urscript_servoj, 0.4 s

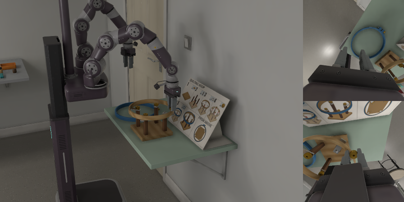R joints 26 30 26 87 -1 37 -34, 439 -373 190, 0 -1 -100, 16 -99 1, 25. L joints 1 -4 30 117 1 38 -152, 341 190 282, -1 -1 -100, 48 -87 0, 39. Torso joints 789. Base. Camera -228 -2114 972, 28 89 -37, 95 -30 -1
servoj([0.4495, 0.5217, 0.4527, 1.5236, -0.0112, 0.6413, -0.5975]) # right
rq_move(188) # right
servoj([0.0108, -0.0706, 0.5188, 2.0352, 0.0130, 0.6679, -2.6571]) # left
rq_move(149) # left
set_torso([0.789])
set_base([0.000, 0.000, 0.0000])

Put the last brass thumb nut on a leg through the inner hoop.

servoj([0.3192, 0.4389, 0.5302, 1.6550, 0.0089, 0.5152, -0.6793]) # right
rq_move(255) # right
servoj([0.0105, -0.0695, 0.5188, 2.0340, 0.0145, 0.6675, -2.6580]) # left
set_base([0.000, 0.000, 0.0005])
